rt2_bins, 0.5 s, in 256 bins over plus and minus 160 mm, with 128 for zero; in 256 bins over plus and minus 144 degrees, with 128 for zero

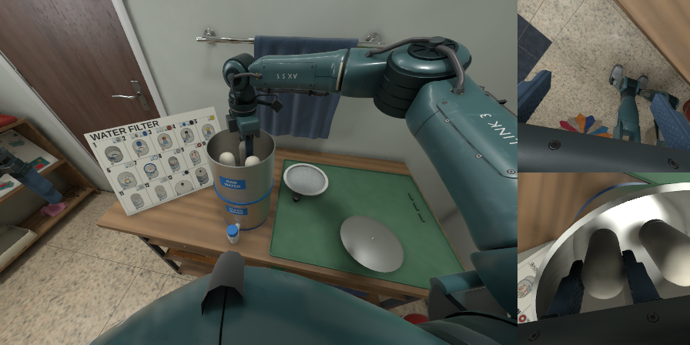R 529 -34 245, 0 0 -100, -98 -21 0, 41. L 351 398 304, 1 0 -100, 18 -98 0, 110. Base. Head -8 45. Camera 110 -12 564, 70 -10 -70, -14 -99 0

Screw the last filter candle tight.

0 128 128 128 128 128 128 135 128 128 128 128 128 128 0 128 128 128 128 128
